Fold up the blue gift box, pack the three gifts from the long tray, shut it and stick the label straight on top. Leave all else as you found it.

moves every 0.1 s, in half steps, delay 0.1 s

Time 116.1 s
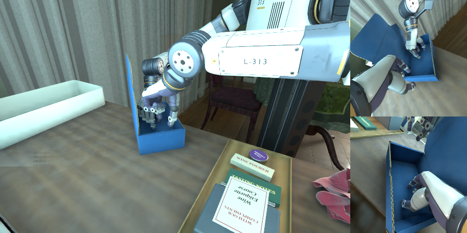C528 R483589401513599497476500403023t516519625i515573626m507544574r490540566l479539560e508535502 L493561361500600505569503428020t515477624i515429626m507456573r490460566l479461560e577504298

L497482478503458497500e524482487
Rt498506499i499508500 L497486473503460497500e521480489
L498490470505460498500
L499496468505460498500
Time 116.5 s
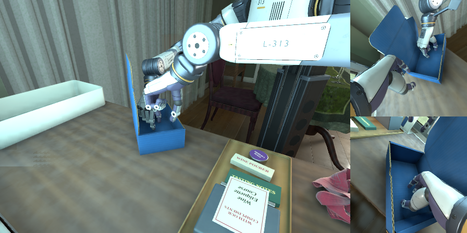C528 R483589401513599497475501403025t516520625i515576625m507544574r490540566l479539560e508534502 L494557357500600508587504450019t515477624i515429626m507456574r490460566l479461560e582501295

L500500466505458498500
Ri500504501 L498504465505458498500
Rt497506500 L498510465505460498500
L497518467505460498500
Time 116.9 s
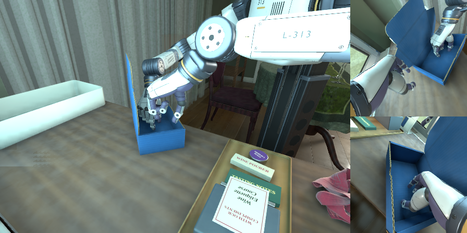C528 R483589401513599497475500403025t516519624i514576625m507544574r490540566l479539560e508535502 L495555351498599511597505477019t515477624i515429626m507456574r490460566l479461560e587500293

Ri500503501 L489524471503460497500
L466524471503468497500
L440520472503478497500
Rt496506499 L425516479501488498500
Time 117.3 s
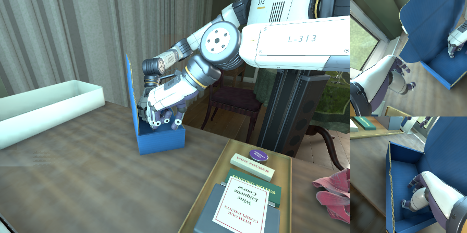C528 R483589401513599497475500403025t516519625i515575626m507544574r490540566l479539560e509535502 L493558345496599513600504504019t515477624i515429626m507456574r490460566l479461560e588503294

Ri501503500 L427512497
L447510523e450504520
L474512542502500501500
L507510539504500501500
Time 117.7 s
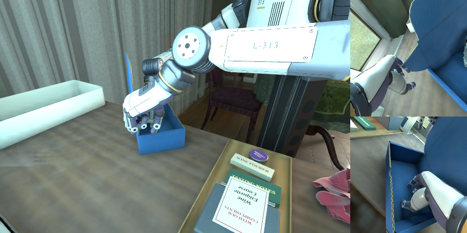C528 R483589401513599497475500403025t516519624i515575625m507544574r490540566l479539560e509535502 L480561346496599513600503509019t515477624i515429626m507456574r490460566l479461560e576505298

Rt495506499 L532508524508500503500
Ri500502500 L542506524511502504500
Rt494507500 L540508530514502507500
L533508538517504513500m499500501
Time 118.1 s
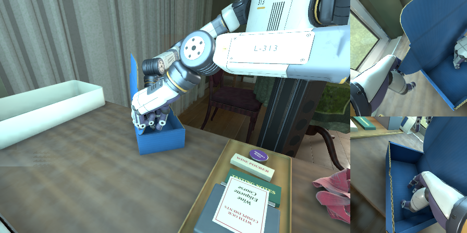C528 R483589401513599497475500403026t516518624i515575625m507544574r490540566l479539560e509535502 L485561351494598517599505509020t515477624i515429626m507456574r490460566l479461560e580506297

Ri501502501 L527510544519504518500
Ri501501501 L517512547516504527500
Ri501500501 L508512548509504533500
Rt495508499 L500514547501504539500i501502499
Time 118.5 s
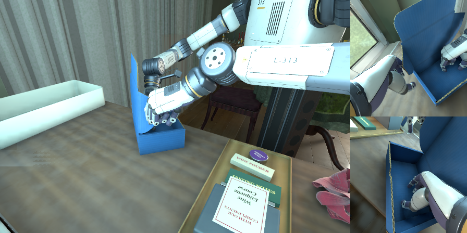C528 R483589400513599497475501403026t515519625i515576625m507544574r490540566l479539560e508535502 L491562359482594528598517509020t515477624i514428626m506457575r490460566l479461560e588511296

L491514542494502540500
L487512536488500538500
L483512530483498536500
Rt494508499i500499500 L477512528477498534500e497558533
